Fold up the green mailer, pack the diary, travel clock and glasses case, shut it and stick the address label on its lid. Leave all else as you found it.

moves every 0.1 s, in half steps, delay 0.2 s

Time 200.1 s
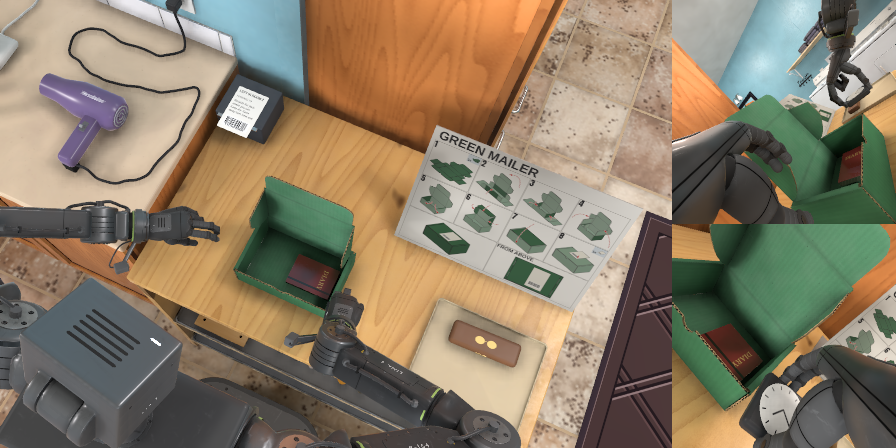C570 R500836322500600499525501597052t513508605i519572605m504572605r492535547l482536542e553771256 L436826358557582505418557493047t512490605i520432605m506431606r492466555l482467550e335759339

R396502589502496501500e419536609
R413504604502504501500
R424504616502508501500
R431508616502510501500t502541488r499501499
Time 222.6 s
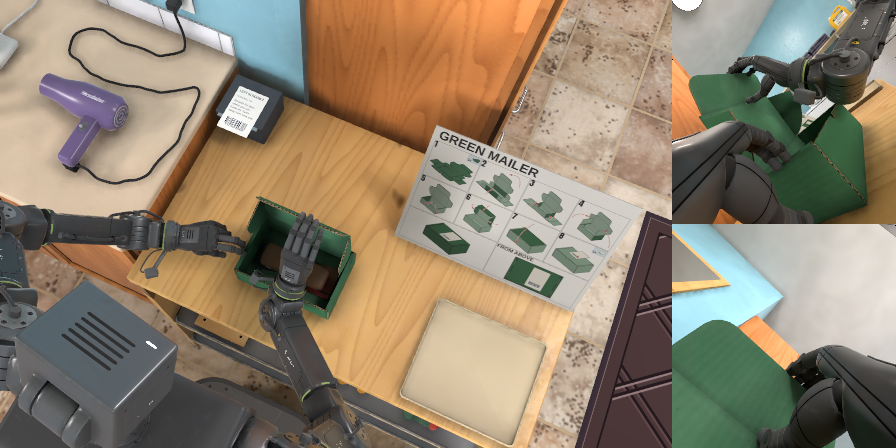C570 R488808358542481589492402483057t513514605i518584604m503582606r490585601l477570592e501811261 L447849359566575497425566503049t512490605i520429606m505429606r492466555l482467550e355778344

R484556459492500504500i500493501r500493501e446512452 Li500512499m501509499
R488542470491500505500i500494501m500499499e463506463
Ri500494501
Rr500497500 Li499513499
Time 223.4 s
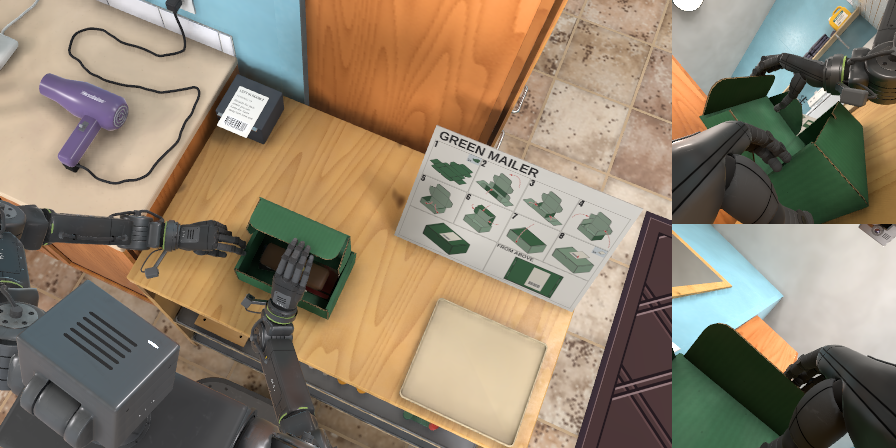C570 R484818350542484589494401486065t512500605i518578606m503578605r490579602l477579590e489814252 L447849359566575497425566503048t512490605i520429605m505430605r492466555l482467550e355778344

Li499514498
Rm500499501r499499500 Li499514498
R501500498i500497500
Rm500500501 Li499511499m500505499
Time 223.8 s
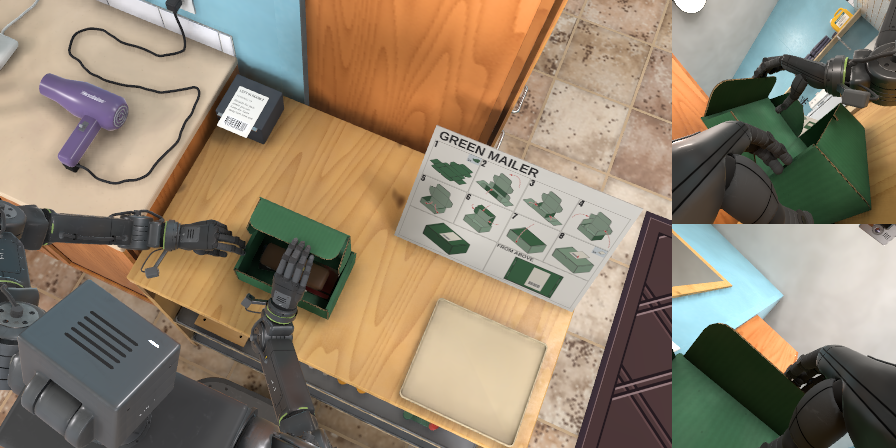C570 R484818350542485589494401486065t512500605i518578605m503578605r490578602l477579590e489814252 L447848359567574497426567502045t512490605i520433605m505434605r492466555l482467550e355778344

Rm500501500 Li499510499
R496518489485500506500i499498501 L497510498501500506500m500504500
R490544477465500516500 L494518495503500510500i498509499m500503500
R488554473450500522500r501499500 L494522495503500512500
R492546481449498523500i500497500r501499500e505500435 Lm500503500
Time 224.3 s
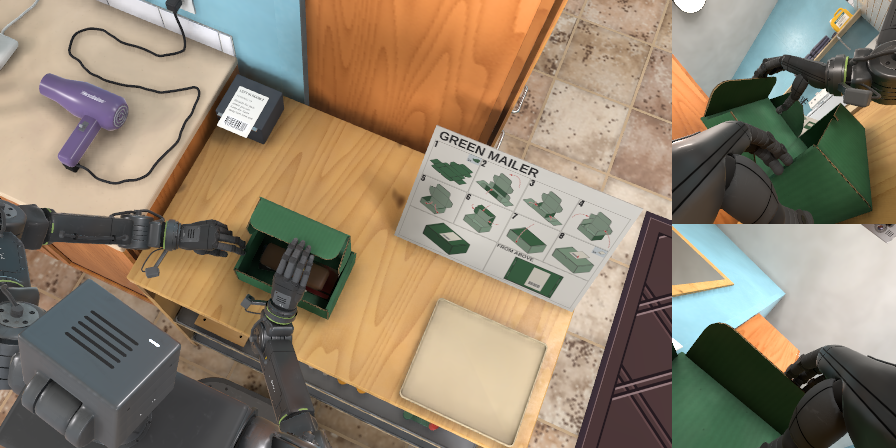C570 R484819350543489590496401490066t512500605i518579605m503579606r489579602l477579590e489814251 L447848359567574497426567503044t512490605i520433605m506434605r492466555l482467550e355778344

R498532493451498523500m500499500e517498452 L498520496m501505499
R502522504454498520500m500498500e514498463
R504518508455500521500r500501500e494498465 Li499515498
R506510512457500519500r500501500e482498468 Lm501508499
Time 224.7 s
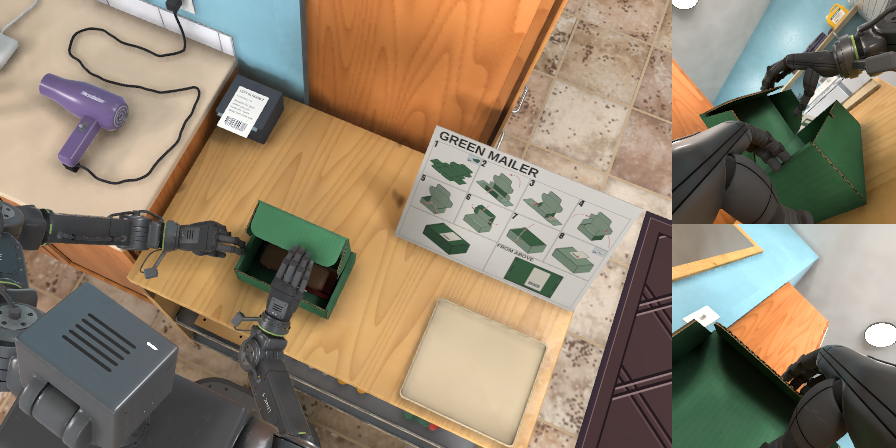C570 R482827347542520589509402518067t512500605i517579605m503580605r490578602l477579590e489814240 L446849359565576498424565503049t512490605i519428605m505429605r492466555l482467550e354777344

R506506512465500516500m500497500e482498478 Li499517498m501509499
R504502508480498509500
Rm500496500 Li499518499m501510500
Rm500495500
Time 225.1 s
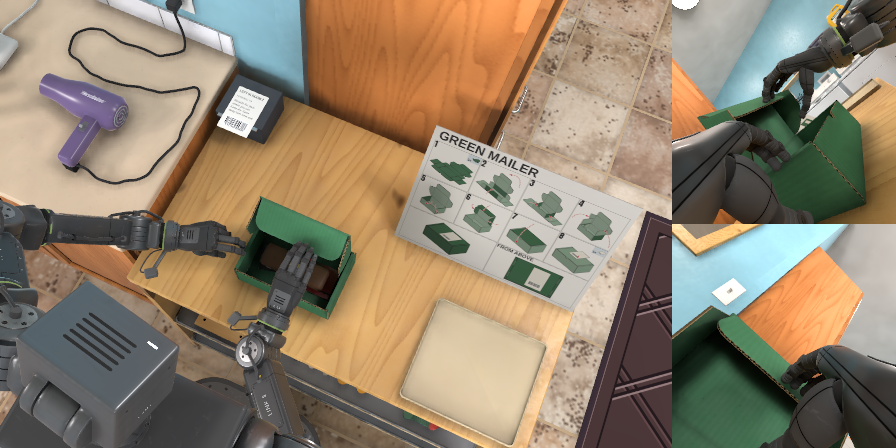C570 R483830348538545581519411541067t512500605i517578605m503581605r490579602l477579590e488814235 L446849359565576498424565503049t512490605i520428605m505429605r492466555l482467550e355777344

Ri501498500 Li499519498
Li499519498m501511500
R501496498496502502500t501496500i501503500m500499500r500504500l500503499 Li499520497m501511499
R497470488484502508500t501491499i500511499m501506500r500507500l500507497e487496474
R493438477472502513500t500490499i500513499m501510501r500510500l500508496e481494460 Li499520497
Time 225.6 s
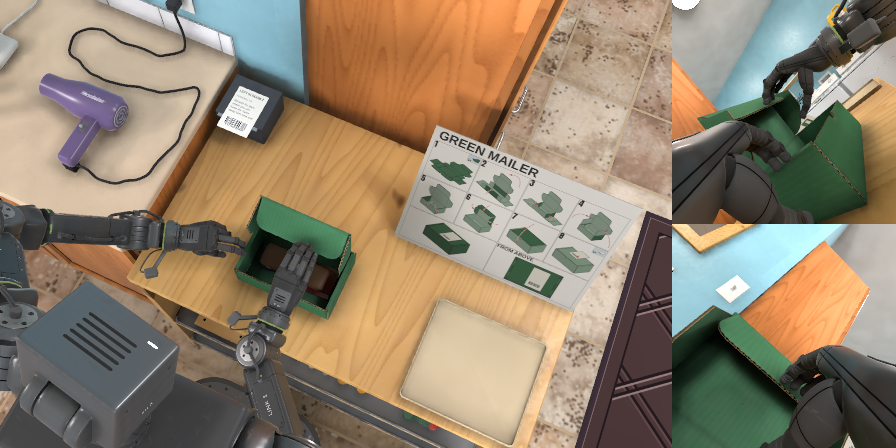C570 R483830348537546580519411542065t512500605i518576605m503579605r490579602l476580590e488814234 L446849359565576498424565503049t512490605i520429605m505430605r492466555l482467550e354777344

R493414479464500517500i500510498m500510500l500505497e485496468 Li498521497m500511499
R499410494461500517500i500504499m500507500e482500496
R509428515461500517500i499500500
R517450534460498519500m500499500 Li499522497
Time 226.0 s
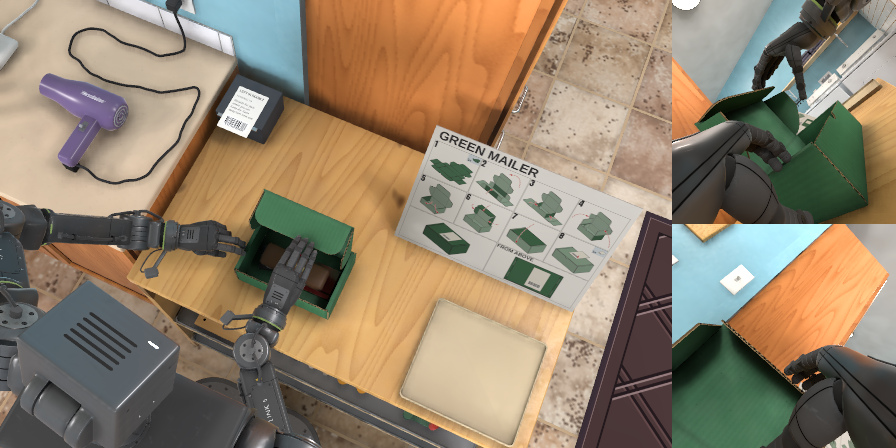C570 R482820345534561571527421555080t512490603i518590604m504591605r490590602l476587586e485813230 L447849359565576498424565503048t512490605i520429605m505430605r492466555l482467550e354777344

R521472547460498519500 Lm501511499
R524484557460498519500m500498500
R528496568458498518500 Li498522496
R529506569460498519500m500499500
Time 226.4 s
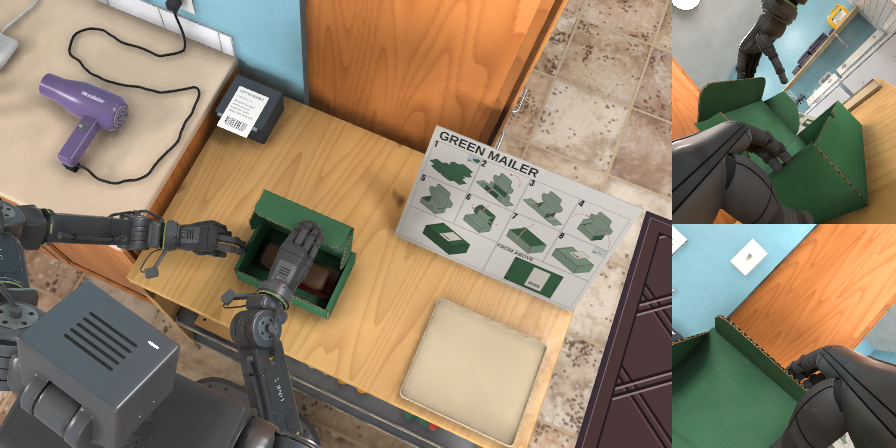C570 R484813350526580555534439572080t512489603i517590604m504591605r490590602l476588586e483814237 L447849359565576498424565503048t512490605i520430605m506431605r492466555l482467550e354777344

R521526547465498516500 Li498523496
R508542516474500513500
R492538478484500508500
R480522454 Lm500511499
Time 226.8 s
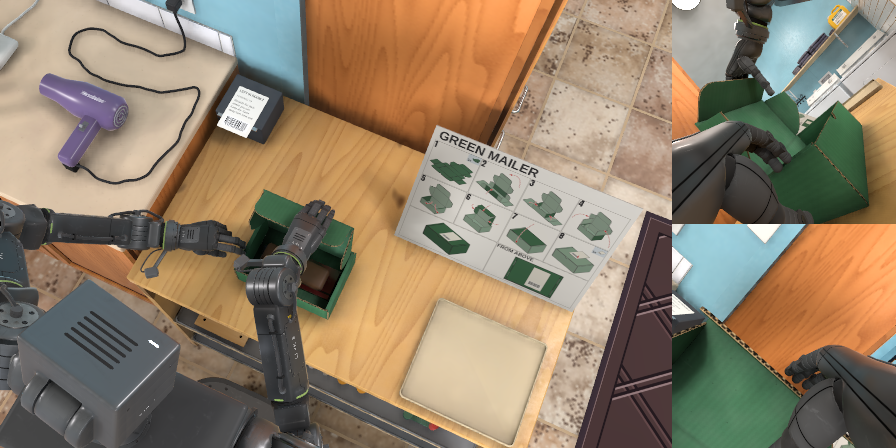C570 R488816360517592535539461583080t512489603i517590604m504590605r490590602l476588586e485814255 L447849359566575498425566503047t512490605i520430605m506431605r492466555l482467550e354777344

R475508442493500502500
R473508438492500504500i501498501 Li498524495
R474510439485500506500e489502463 Lm500511498
R473514440481500508500i500496501
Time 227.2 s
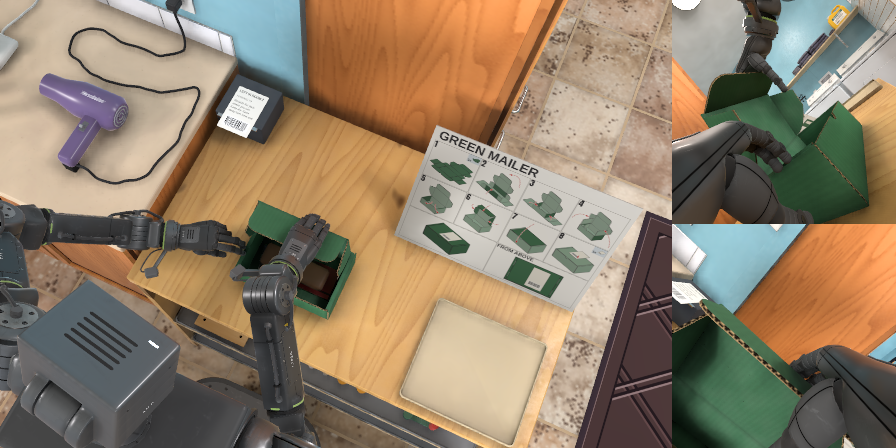C570 R485819352514594530540467585080t512489603i517591603m504590605r490590602l476588586e483814251 L447849359566575498425566503047t512490605i520430605m506431605r492466555l482467550e354777344

R473518443480500509500
R475522445480500509500i500496501
R477532449481500508500 Li498524495
R480536454485500506500
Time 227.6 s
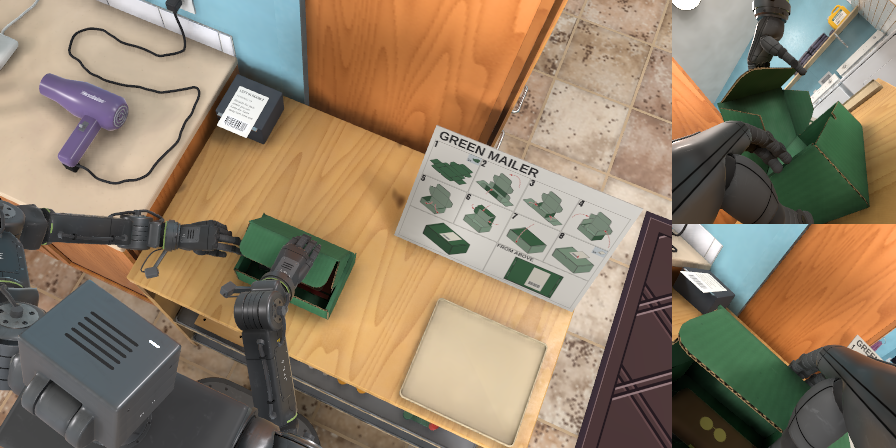C570 R480822342510597521541477588080t512489603i518590604m504590605r490590602l476588586e480814245 L447849359566575497425566503047t512490605i520431605m506432605r492466555l482467550e354777344

R486528469m499498500
Ri500497501
Lm500510499
Ri500495501m500498501
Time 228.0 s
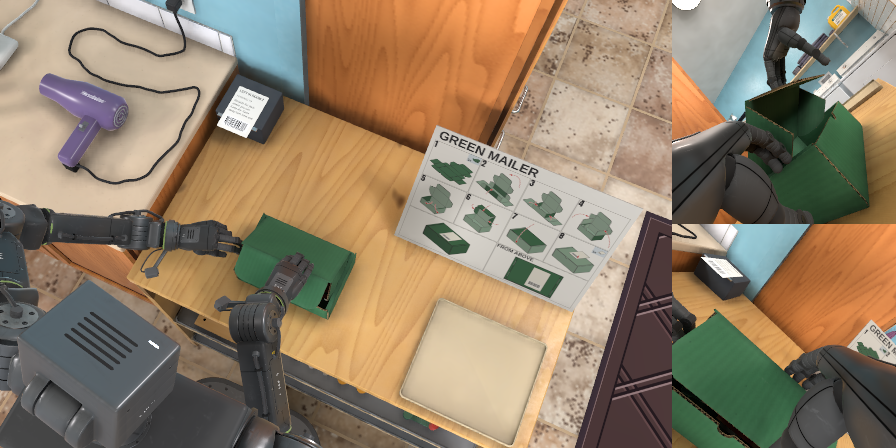C570 R477827335506599513542485590080t512489603i518590604m503591605r490590602l476588586e478814240 L447849359566575497425566503047t512490605i520431605m505432605r492466555l482467550e354777344

Ri499494502 Lm500509499
Ri499493502m500498501
Ri499493502m500498500 Li498525495
Ri500492502
Rm500501500
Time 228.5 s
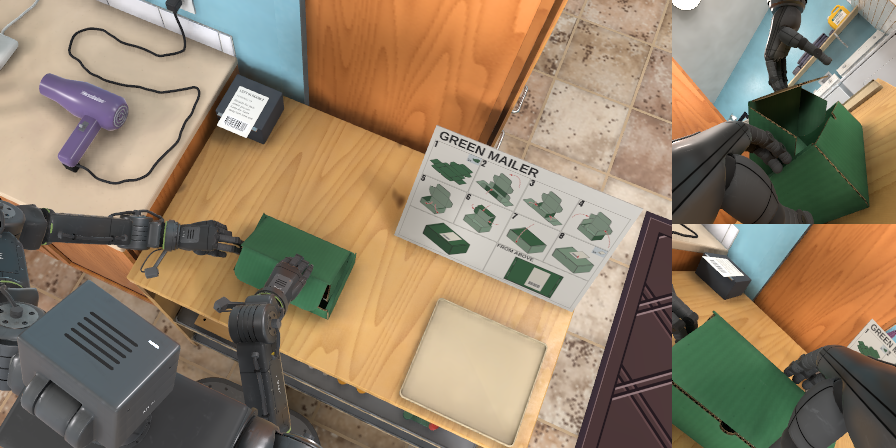C570 R477827335506599513542485590080t512489603i518587604m503590606r490590602l476588586e478814239 L447849359566575497425566503047t512490605i520431605m505432605r492466555l482467550e354777344

Ri500493502m500501500
Ri500493501
Lm500508499
R502502501t500509502i500498501m500496500r500495500l500497502
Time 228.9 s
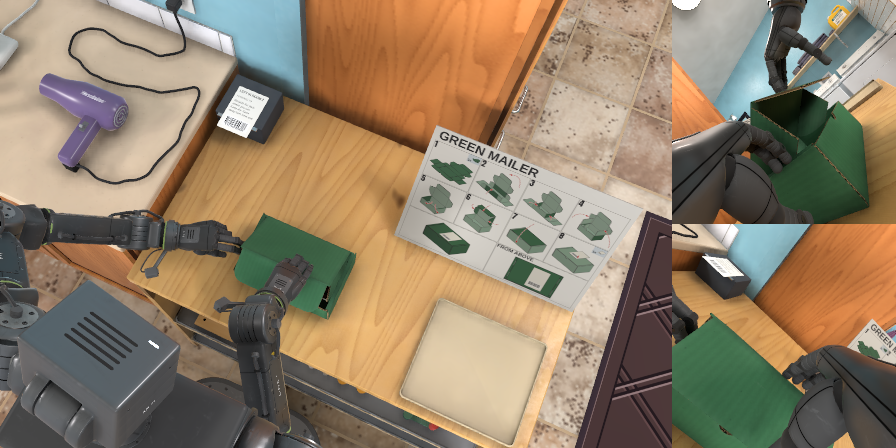C570 R477827335506599513542485590080t512489603i518584606m503589606r490590602l476588586e478814239 L447849359566575497425566503047t512490605i520431605m505432605r492466555l482467550e354777344

R503502505t500515502i500502500m500490500r500490500l500493504
R505502509t500515501i500502500m500489500r500488500l501492504
R505502509t500511500i500503499m500489500r500488500l501492504
R505500509t500504500i500503499m501500500r500498500 Li498526495
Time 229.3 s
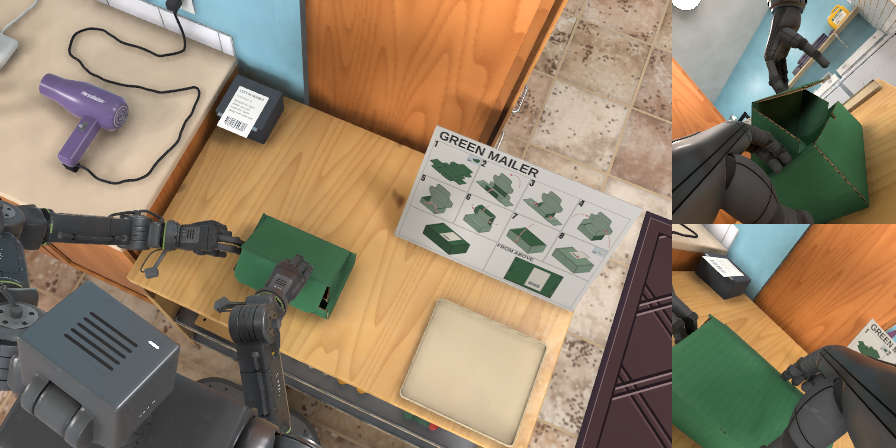C570 R477827335506599513542485590075t512497605i518584606m503585605r490585602l476585587e478814239 L447849359566575498425566503047t512490605i520431605m505432605r492466555l482467550e354777344

R504500508t500502500i500499500m500501500r500502500l500501500
R504500508
R504500508t500506500i500495500m500494500r500496500l500498501
R505500507i500497500m500494500 Lm500507500
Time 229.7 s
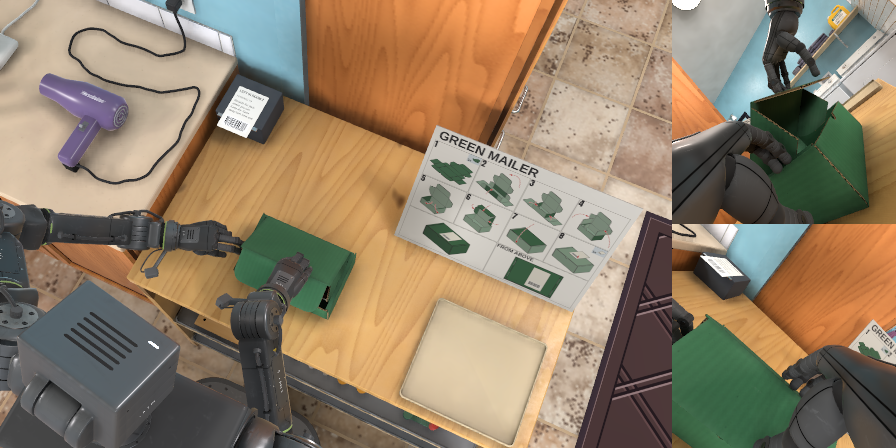C570 R478827337506599513542485590063t512507605i518583606m504581605r490578602l477577591e478814241 L447849359566575497425566503047t512490605i520431605m505432605r492466555l482467550e354777344

R505500507i500498499
R505500507i500499499m500497500r500498500
R505500507t500502500i500499499r500498500l500498500
R504500508i500500498m500498499 Lm501507499
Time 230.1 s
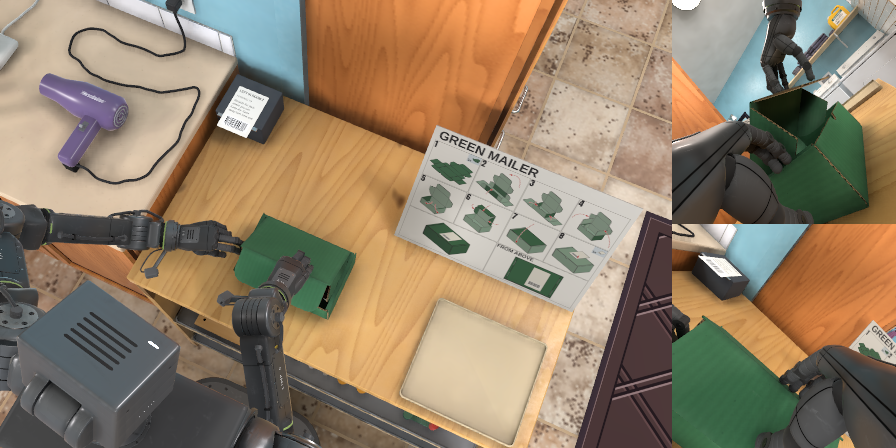C570 R478827338506599513542485590052t512512605i517577608m503576605r490574602l477576591e479814242 L447849359566575497425566503047t512490605i519431605m505432605r492466555l482467550e354777344

R504500508t500502500m500498500
R505504509504502498500i500500498r500499500
R507514508515502494500t501504499i500498499m500497500r500497500l500498500 Li498526494
R507522508527500488500t501505499i500497500m500496500r500496500l500496500e524500463
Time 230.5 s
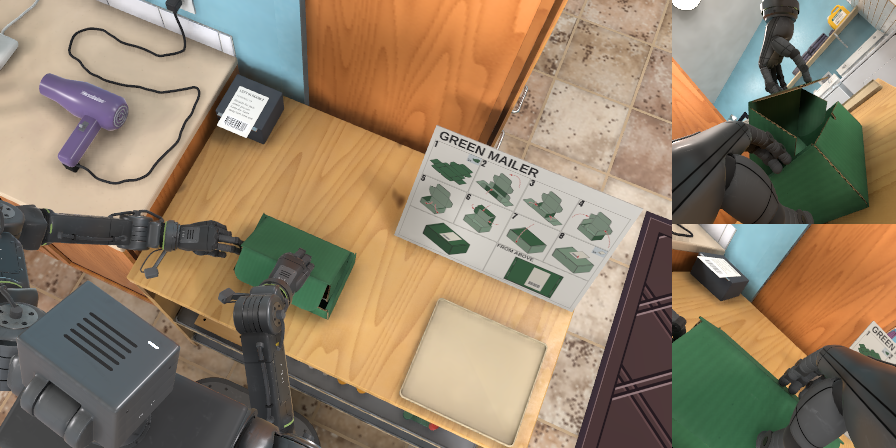C570 R479827339506599513542485590048t512513605i517575607m503573605r490573602l477574592e479814243 L447849359566575498425566503047t512490605i520431606m505432605r492466555l482467550e354777344

R505528509535500484500i500497500r500496500e541500458
R507530511538500481500t500505499i500497500m500497500r500497500l500497500e553498463 Li499527494m501506500
R507536511539500483500t500506499m500497500r500499500e555496469
R503538505536498483500i500498499m500497500l500498500e551496474
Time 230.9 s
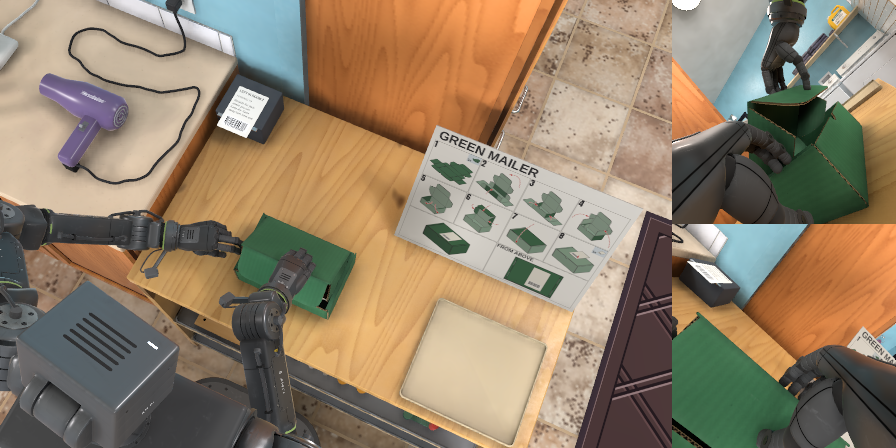C570 R480829341512596525541472587044t513514604i517572606m503570605r490569602l477570592e482814239 L447849359566575498425566503047t512490605i519431605m505432605r492466555l482467550e354777344

R497542495534498486500t500505500i500498500m500497500r500499500l500498500e540494473 Lm500506499
R489540481527498488500t500505500i500498500m500497500l500498500e520494468
R485532468522498492500t500505500i500498500m500496500l500498500e505492461 Li498527493
R481526462t500503500m500497500l500498500e498494460 Lm499505499
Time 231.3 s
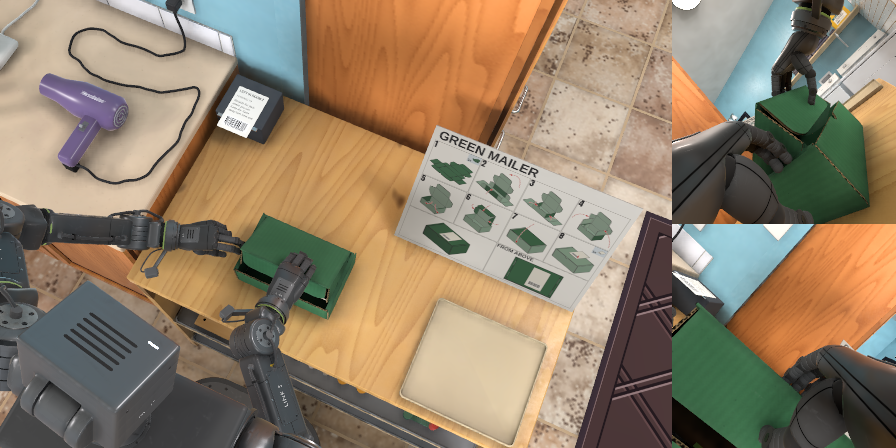C570 R481834342522587544537451579038t513518604i517570605m503568605r490568602l477568592e490814234 L447849359566575498425566503046t512490605i520431606m506432605r492466555l482467550e354777344

R483532466503500500500t500501500i500499500
R487542474496500502500
R492548484492500504500t500490500m500500499r500502500l500504500
R496546489491500505500m500500499 Lm499504500
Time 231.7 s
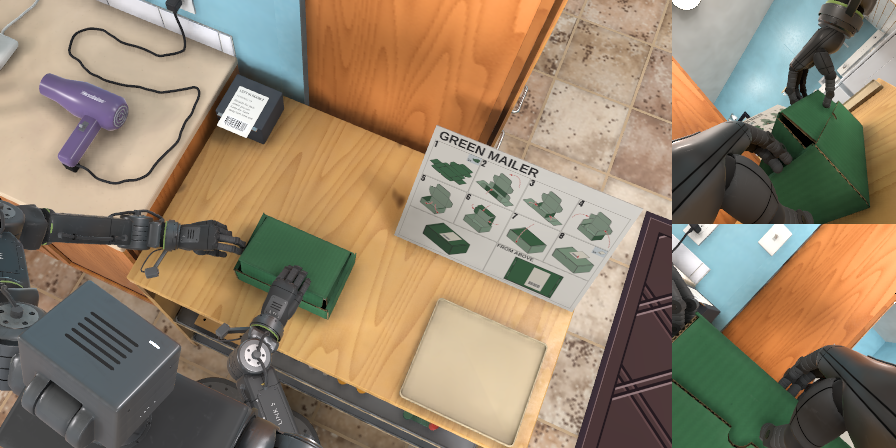C570 R478839337525582552535442574037t513520604i517569605m503569605r490568602l477565592e490813228 L447849359566575497425566503046t512490605i520432605m506432605r492466555l482467550e354777344

R498532493l500504500
R500518497496500502500t500497500m500499500l500503500
Ri501498500m500498501
hold
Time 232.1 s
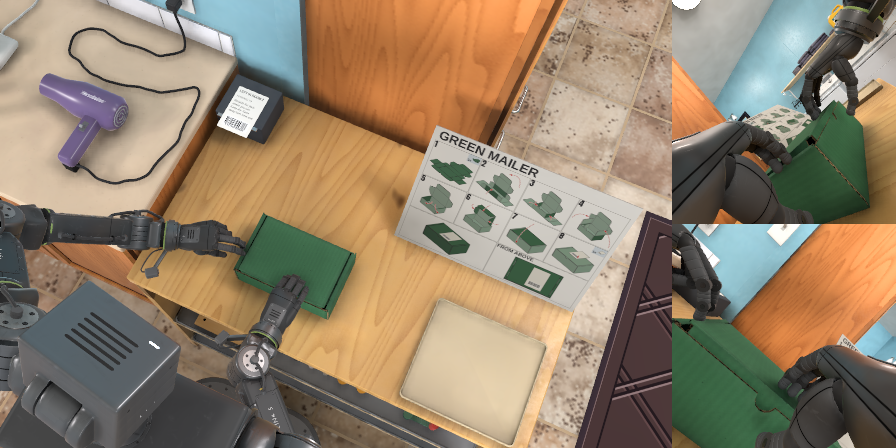C570 R477846335523584549536446576046t513511604i517570606m503570605r490569602l477569592e489812227 L447849359566576497425566503046t512490605i520432605m506432605r492466555l482467550e354777344

Lm499503501
Ri500499499 L500500500500500500500i498526494
Rm500497500
hold
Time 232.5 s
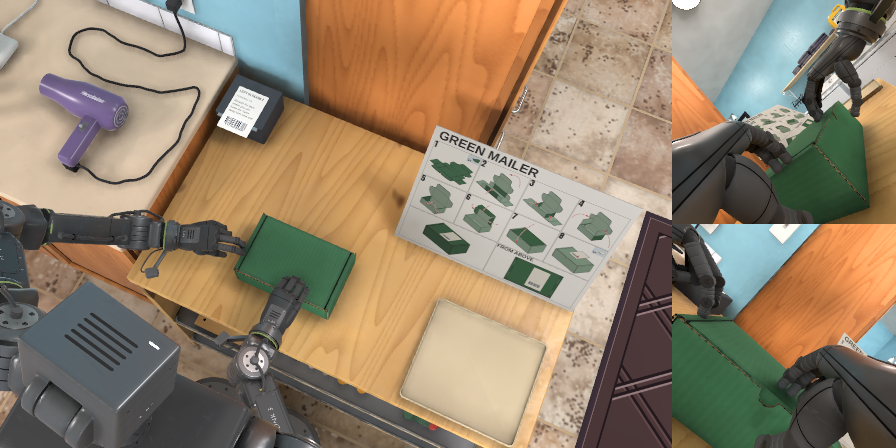C570 R477847335523584548536447576047t513510604i518569606m503570606r490569602l477571592e489812227 L447849359565576498425566503046t512490605i520432605m505432605r492466555l482467550e354777344

R500500500 Lm500498500
Li498518495m501497500
R500502500 L496514499501500506500i498517495
R498508499m500498499 L492526497503500510500i498515496
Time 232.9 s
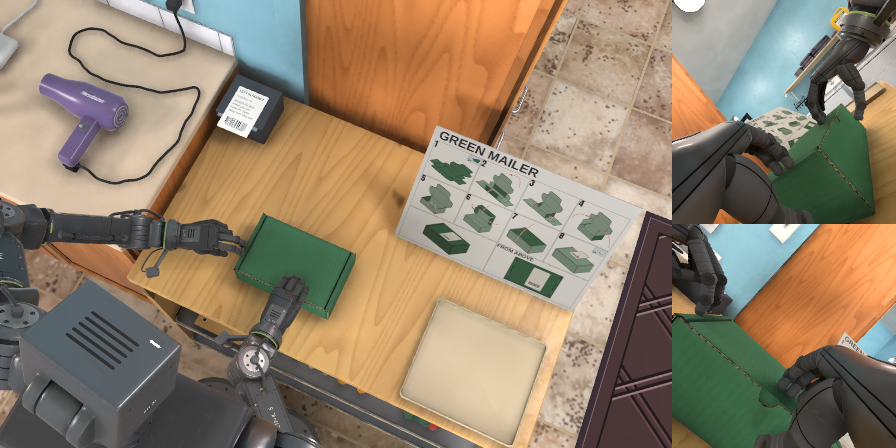C570 R477847335523585548536447577046t513510604i518568605m503569606r490569602l477571592e489813227 L447848359567574497426567502042t512490605i520438605m505434606r492466555l482467550e354777344

R498512499i500501501 L491532495i498514496m500499499
L492530497503500510500
Li498518497m500499500
hold
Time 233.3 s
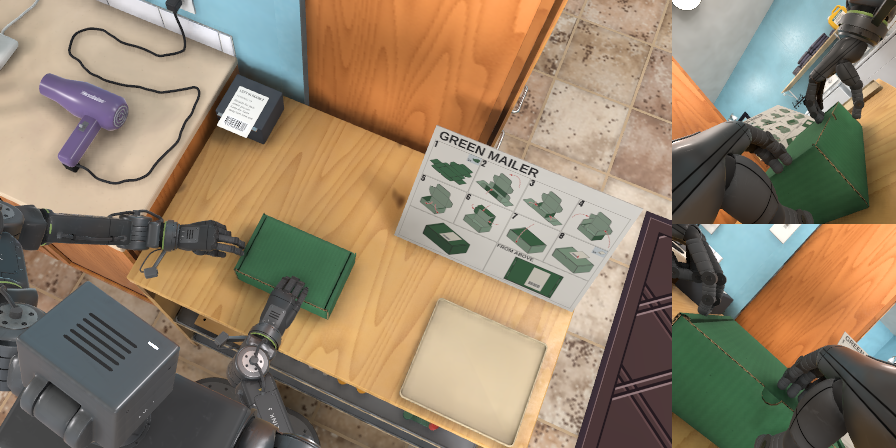C570 R476848335523584548536447576046t513510604i518569605m503569605r490569602l477571592e489812227 L446849359566575497425566503046t512490605i520431605m506432605r492466555l482467550e354777344

Li499522497
Li499523497
R503498502m500497500 L503514500t500497500i500512500m500503500
R506474502499496502500 L501488506502492507500t500496500i500504501m500505500
R511448506499492502500 L498462516503484505500t500496500i500502501m500505500
R521442509500482500500m500501500 L492450532504472501500t500496500i500501500m500504500
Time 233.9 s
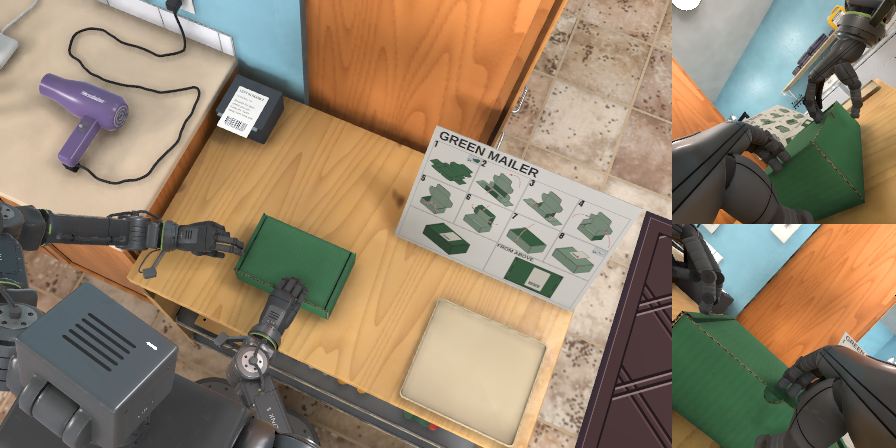C570 R476848335523584548536446576046t513510604i518569606m503569605r490569602l477571592e489813227 L446849359565576497425566503048t512490605i519428605m506432606r492466555l482467550e354778344

R530452514503472500500 L484454543505462497500t500495499i500501499m500503499
R536466516503464500500m500502500 L479468549506454492500t501490498i500505499m500505498r500500498l500500499
R539472518504462501500 L476474553507452491500t500499500i500504500m499500500r499500500l500501500
R541476519503462500500 L477478555507450491500i500505501m500499501
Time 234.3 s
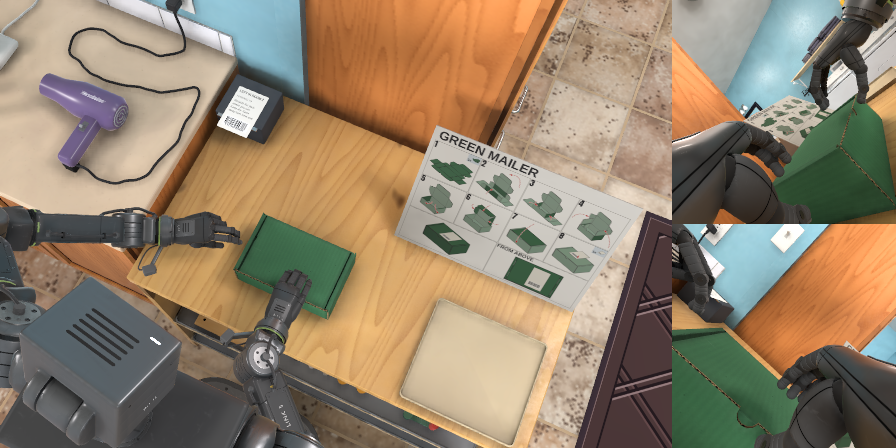C570 R479841336519585550530447580046t513510604i518569606m503568605r490569602l477571592e495812227 L445843364564576507424565494038t513485605i520430605m505437605r492466555l482467550e348776341

R541476519502462501500 L475478557507450491500m500498501r500500501
R541476519502462501500 L477478558507450491500t500502500i500503500e486540443
R539474518503460502500 L477478558507450491500e495544442
R539474518504462501500 L478478557507450491500e503550441
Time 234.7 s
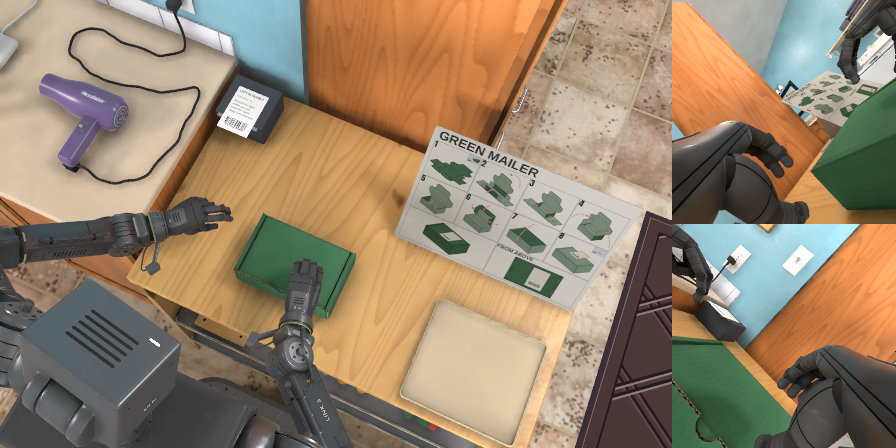C570 R485836340507584554511446583046t513510604i518569606m503568605r490569602l477571592e513808229 L441839374563572528432569476033t513483605i520436606m505438605r491467555l482468550e343780332

R542474518503462500500 L478478557507450491500e511556437
R541474519502462501500 L477478555507448491500e520558439
R541474519502460501500 L477478558507448491500e531556445
R541476519502460501500 L477480558507448491500
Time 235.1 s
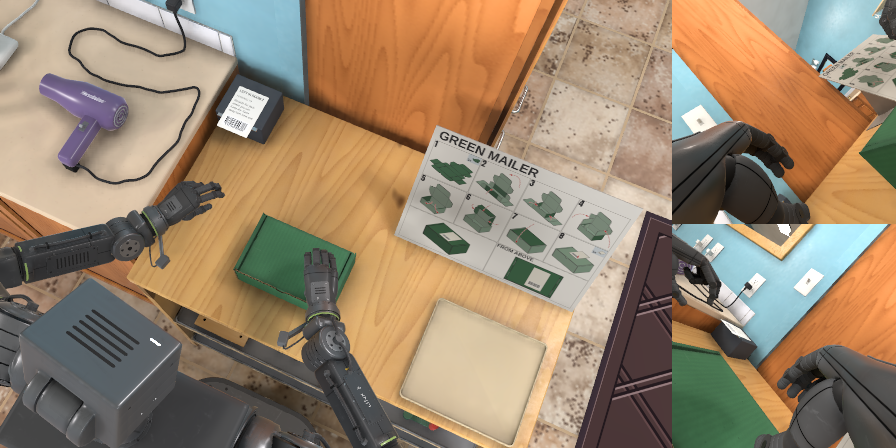C570 R491832344494583555492445583046t513510604i518569606m503568605r490569602l477571592e530799234 L437835385557568547445574461034t513484604i520438605m505438605r492467555l482468550e342788323

R541476519502462501500 L478480559507450491500
R542474521502462501500 L486486563507454491500
R539474521503462500500 L497494572507460491500
R541474522503462500500 L516514589510472490500
